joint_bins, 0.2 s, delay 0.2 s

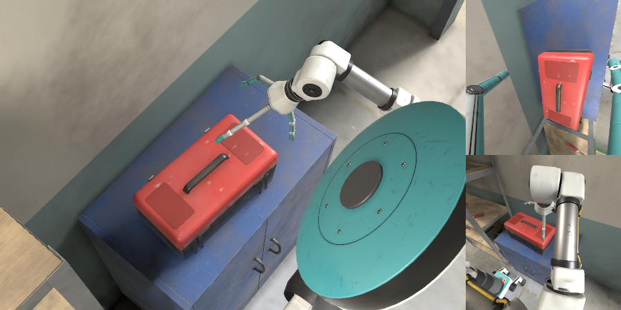R joints 122 95 -93 112 -79 84 56, 456 -397 1237, 50 22 -83, -73 62 -28, 175, tips 0 -90 199, 120 69 177, -120 69 177. Torso joints 429. Base. Camera -60 295 2670, 29 -36 -89, -77 -63 0

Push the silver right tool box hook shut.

128 128 128 128 128 128 128 255 128 128 128 128 128 128 128 128 128 128 128 128 128
